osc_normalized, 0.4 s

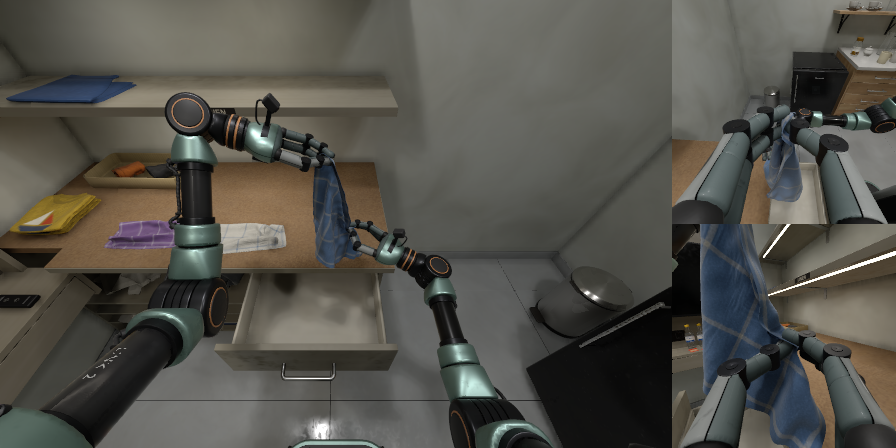R 605 -38 993, 46 87 17, 88 -47 0, 0, tips 0 0 141, 12 6 147, -12 25 147. L 576 24 1227, 4 -94 -34, -100 -3 -3, 0, tips 0 4 146, 12 -2 147, -12 -2 147. Base. Head 0 45. Camera 136 0 1490, 70 0 -71, 0 -100 0

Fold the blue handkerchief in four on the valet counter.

[0.000, 0.000, 0.000, 0.000, 0.000, 0.000, 0.43, 0.000, -0.087, 0.017, 0.000, 0.079, 0.013, 0.000, 0.019, -0.003, 0.000, 0.000, 0.000, 0.000, 0.000, 0.000, 1.00, 0.000, 0.000, 0.000, 0.000, 0.000, 0.000, 0.000, 0.000, 0.000, 0.000, 0.000, 0.000, 0.000, 0.000]
